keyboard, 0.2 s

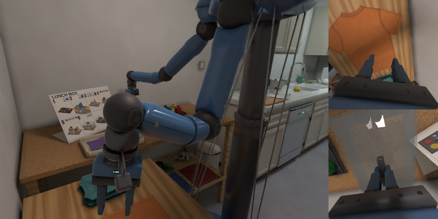R -240 396 1424, 0 100 0, -84 0 -55, 15. L -102 332 340, -12 99 -1, -99 -12 -10, 47. Base. Camera 516, 1 29 96, 100 -2 0

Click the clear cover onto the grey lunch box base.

R> d10 r24 e3 x15
